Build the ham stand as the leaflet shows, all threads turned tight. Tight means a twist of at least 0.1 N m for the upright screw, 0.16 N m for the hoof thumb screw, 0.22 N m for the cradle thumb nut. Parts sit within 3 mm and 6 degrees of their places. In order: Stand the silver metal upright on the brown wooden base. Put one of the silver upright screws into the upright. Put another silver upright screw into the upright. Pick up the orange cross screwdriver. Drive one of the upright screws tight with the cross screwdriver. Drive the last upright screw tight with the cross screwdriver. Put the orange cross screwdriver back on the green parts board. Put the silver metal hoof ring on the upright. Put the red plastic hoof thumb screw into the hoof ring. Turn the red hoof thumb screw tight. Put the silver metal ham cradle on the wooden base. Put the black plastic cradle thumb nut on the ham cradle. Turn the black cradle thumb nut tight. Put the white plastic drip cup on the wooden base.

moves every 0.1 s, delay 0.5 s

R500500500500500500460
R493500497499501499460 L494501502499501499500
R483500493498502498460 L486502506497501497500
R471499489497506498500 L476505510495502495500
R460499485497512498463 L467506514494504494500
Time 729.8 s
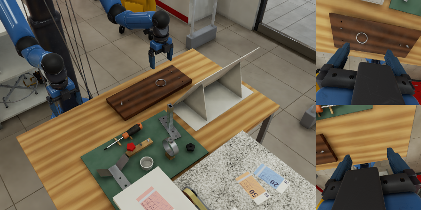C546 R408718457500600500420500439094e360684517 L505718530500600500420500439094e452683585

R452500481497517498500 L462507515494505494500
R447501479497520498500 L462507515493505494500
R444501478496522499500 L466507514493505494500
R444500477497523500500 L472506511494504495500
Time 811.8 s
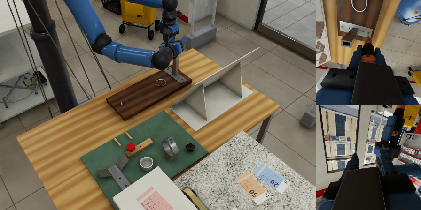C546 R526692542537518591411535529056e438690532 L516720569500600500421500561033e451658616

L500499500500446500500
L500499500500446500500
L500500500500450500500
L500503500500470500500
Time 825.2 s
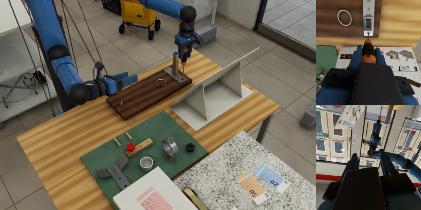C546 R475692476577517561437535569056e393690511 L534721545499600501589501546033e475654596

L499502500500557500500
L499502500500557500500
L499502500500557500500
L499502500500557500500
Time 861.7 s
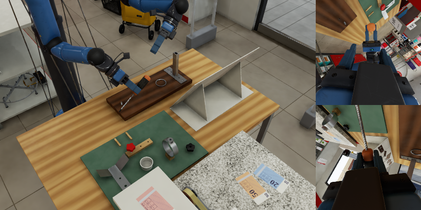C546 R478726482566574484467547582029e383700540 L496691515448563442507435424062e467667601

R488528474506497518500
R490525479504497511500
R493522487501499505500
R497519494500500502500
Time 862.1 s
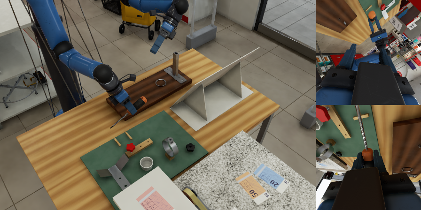C546 R471742467536593500448520583029e397694523 L496691515448563442506435424062e467668601

R499514499
hold
hold
hold
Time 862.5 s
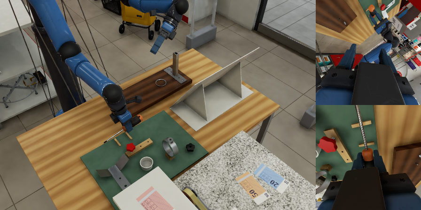C546 R466754456514599510441500581029e406686510 L496691515448563442507435424062e467668601

hold
R499501500
R499503500499500500500
R500504501
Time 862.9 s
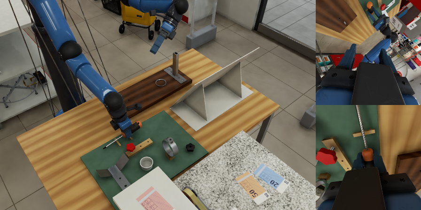C546 R465759455513599510441499581029e407685509 L496691515448563442506435424062e467668601

R500504501
R500504500
R500504500
R500504500
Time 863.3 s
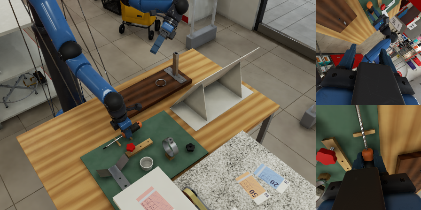C546 R465760455513599509441500581029e407685509 L496691515448563442506435424062e467668601

R500503500
hold
hold
R500500501500500500523
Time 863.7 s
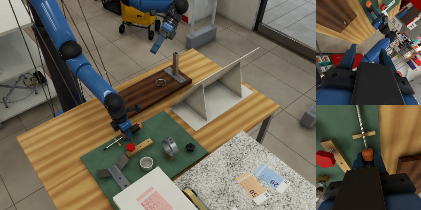C546 R465762455513599509441500581029e407685509 L496691515448563442506435424062e467668601

hold
hold
hold
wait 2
R499498500
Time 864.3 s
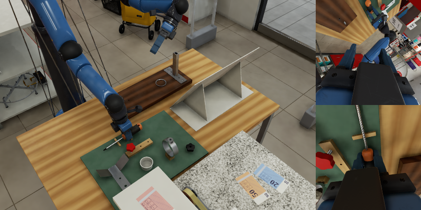C546 R465763455512599509441500581029e408685509 L496691515448563442506435424062e467668601

R499490500
R499481499
R493472495500497500500
R486465490499493501540
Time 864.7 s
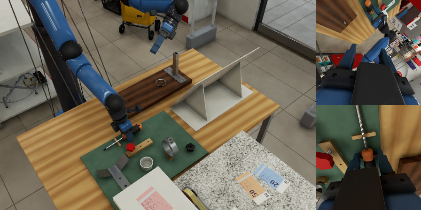C546 R465763455512599509441500581052e408685509 L496691515448563442506435424062e467668601

R480459478498481502540
R474457467496467504540
R473456460494460504534
R473456457494457503500
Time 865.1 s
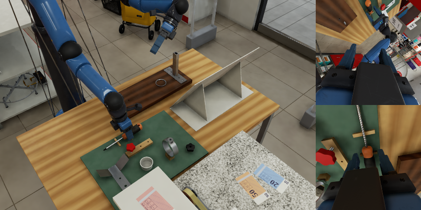C546 R465757455512599509441500581052e406686510 L496691515448563442506435424062e467668601

R474456456493456503500
R475456457492456502500
R475455458492456500500
R476455458493457498500
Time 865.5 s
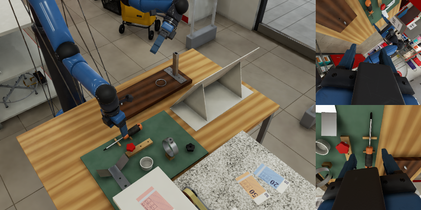C546 R455739444506600507416501554082e405683504 L496691515448563442506435424062e467668601

R477456458493457497500
R477456458493456497500
R477457459494456496500
R478456460495457494500
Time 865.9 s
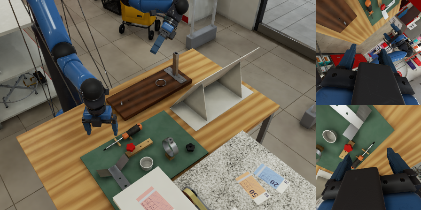C546 R443719425501600498401501489094e404676493 L496691515448563442506435424062e467668601

R480457464496459494500
R481460468497463494500
R484465474498473496500
R488469480498484497500
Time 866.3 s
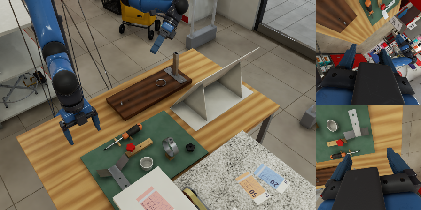C546 R433700406511599491430501429094e398665480 L496691515448563442506435424062e467668601

R491475486499492498500
R494481490500497500500
R497489495
R499496499499500500500
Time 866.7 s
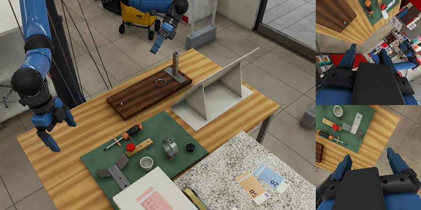C546 R424682391524597496481501402094e392645466 L496691515448563442506435424062e467668601

R499500500
R499500500500500500500
R500500500
hold
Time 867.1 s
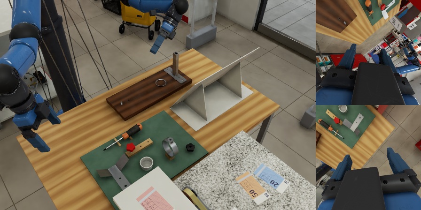C546 R420672385526597499493501400094e390634462 L496691515448563442506435424062e467668601

hold
B498498506
B494493517
B490488529
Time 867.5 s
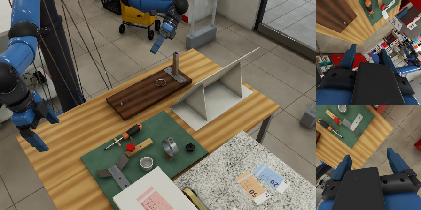C546 R420671385526597498493500400094e390634462 L496691515448563442506435424062e467668601

B486485539
B482481549
B480477558
B478474565
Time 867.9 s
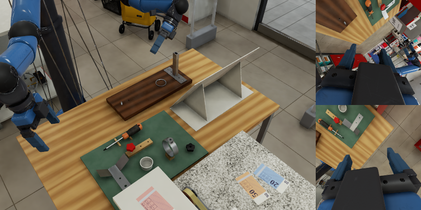C546 R422671385526597499494500400094e392634462 L496691516449563441508435424062e466668603

B476472570
B475471573
B476470575
B476470574
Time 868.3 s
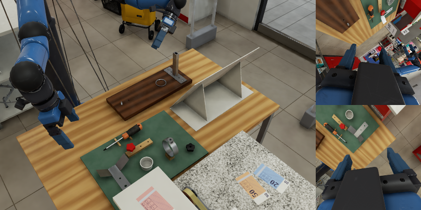C546 R442671389526597502508500400094e403634460 L498691529457563435518435426062e455668611

B476471572
B477473567
B479476561
B482480553
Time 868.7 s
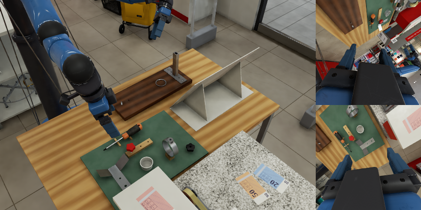C546 R474671400525597508530500404094e421634462 L498691549472563427533435432062e438668620

B486483544
B489487533
B492492521
B496497510
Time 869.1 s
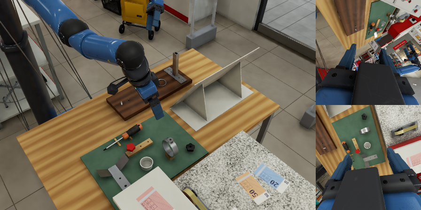C546 R502671418522597513549500413094e436634466 L493691568489563423547435440062e420668625

hold
hold
hold
hold
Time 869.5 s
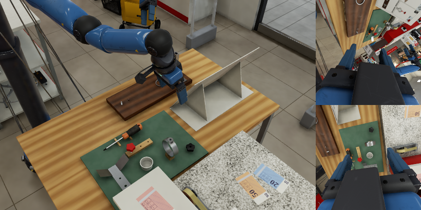C546 R516671431521597516560500420094e444634470 L489691579498563422554435447062e410668626

hold
hold
R499501500 L499501500
R499505500e500506500 L500506500e500506500
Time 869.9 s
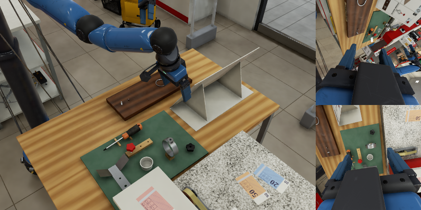C546 R517671432520597516561500420094e444634470 L488691580499563422555435447062e410668626

R500511501e500511500 L500511501e500512500
R500515501e500516500 L500515500e500517500
R501519500e500519500 L500519500e500519500
R500524499e500522500 L500523500e500521500
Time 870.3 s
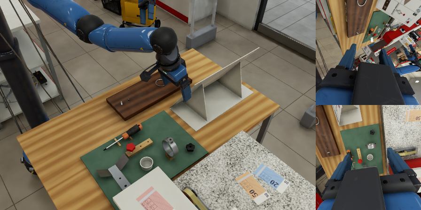C546 R517672432520597516561500420094e444634470 L488691580499563422555435447062e410668626

R500525500e499523500 L500525500e499521500
R499522500e500521500 L499522500e499521500
R499520500e500520500 L499521500e500520500
R499518500e500520500 L500519500e500519500
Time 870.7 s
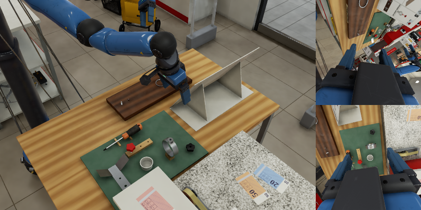C546 R517677432521597516561500420094e444641470 L488697580499563422555435447062e410675626

R499519500e500520500 L500519500e500520500
R500520500e500520500 L500519500e500520500
R500519500e500520500 L499519500e500520500
R500519500e500520500 L499520500e500520500
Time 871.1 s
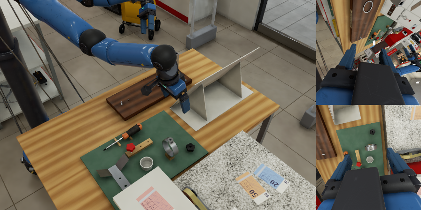C546 R517688432520597516561500420094e444651471 L488708580499563422555435447062e410684626

R500519500e500520500 L500519500e500520500
R499520501e500521500 L500519500e500520500
R499520501e500520500 L500520500e500520500
R500519500e500519500 L499519500e500520500
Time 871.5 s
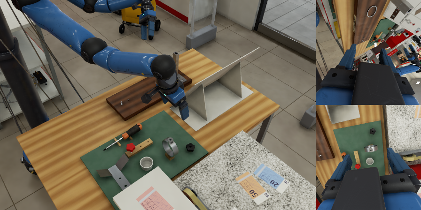C546 R517697432520597516561500420094e444660471 L488717580499563422555435447062e410693626

R500518500e500519500 L499519500e500520500
R500518500e500519500 L500519500e500519500
R499519500e500519500 L500519501e500519500
R499518500e500519500 L500517501e500519500
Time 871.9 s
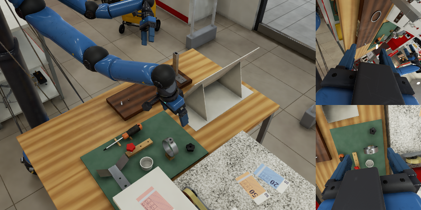C546 R517706432520597516561500420094e444669471 L488726580499563422555435447062e410702626

R500519500e500520500 L500519500e500520500
R500520500e500520500 L500520500e500521500
R500520500e500520500 L499520500e500521500
R500518500e500520500 L499518500e500520500
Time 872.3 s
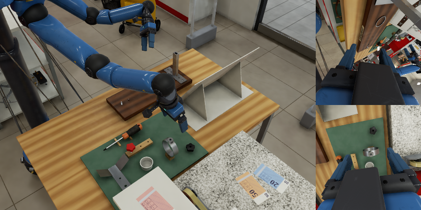C546 R517715432520597516561500420094e444677471 L488735580499563422555435447062e410711626

R499514500e500518500 L500515500e501519500
R499509500e500513500 L500509500e501514500
R500504500 L500504500e500507500
hold
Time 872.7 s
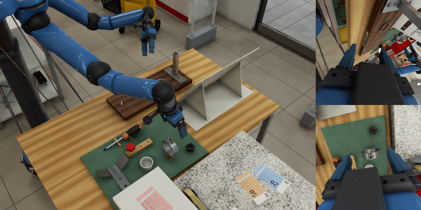C546 R517724432520597516561500420094e444687471 L488743580499563422555435447062e410720626

hold
hold
R498501499
R493504494500501500500
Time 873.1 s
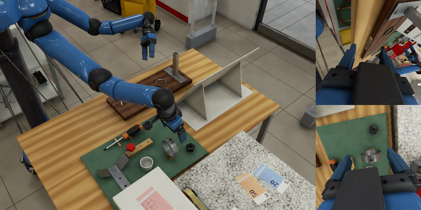C546 R517729432520597516561500420094e444692470 L488749580499563422555435447062e410726626

R489508490500502500500
R490512491
R494512495
R497508498
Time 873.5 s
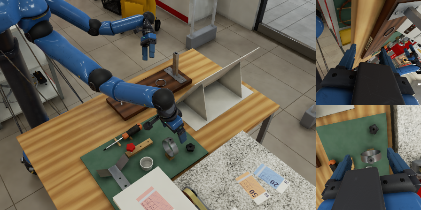C546 R517729432520597516561500420094e444692470 L488749580499563422555435447062e410726626

hold
hold
L499500500
hold
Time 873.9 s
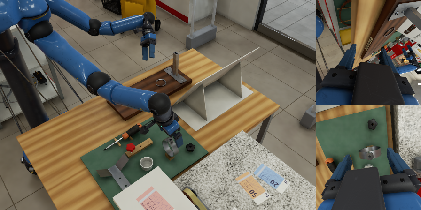C546 R513733429521597516559500419094e441696469 L488749580499563422555435447062e410726626

hold
R500500500
hold
hold
